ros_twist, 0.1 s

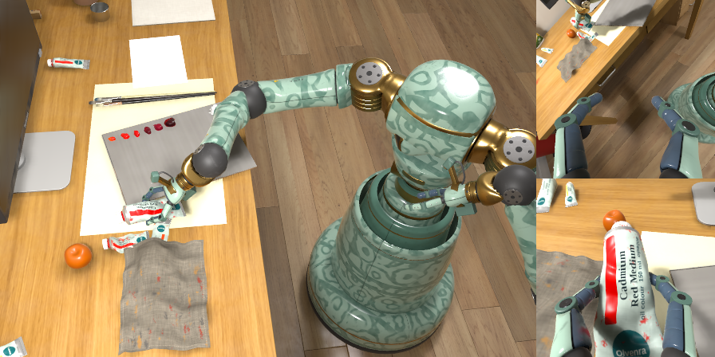R 597 -357 72, 68 -40 -61, -52 -85 -2, 35, tips 0 -24 96, 0 23 97. L 328 68 196, 23 -73 -64, -92 5 -39, 49, tips 0 32 97, 0 -28 97. Camera 959 180 971, -51 -35 -79, -61 79 4

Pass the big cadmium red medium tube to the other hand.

right_twist: {linear: {x: -0.039, y: 0.048, z: 0.041}, angular: {x: -0.19, y: -0.05, z: 0.67}}
right_gripper: {position: 0.021}
right_thumb: {thumb_x: 0.000, thumb_y: 0.000, thumb_z: 0.000}
right_index: {index_x: 0.000, index_y: 0.000, index_z: 0.000}
left_twist: {linear: {x: 0.000, y: 0.000, z: 0.000}, angular: {x: 0.00, y: 0.00, z: 0.00}}
left_gripper: {position: 0.064}
left_thumb: {thumb_x: 0.000, thumb_y: 0.000, thumb_z: 0.000}
left_index: {index_x: 0.000, index_y: 0.000, index_z: 0.000}
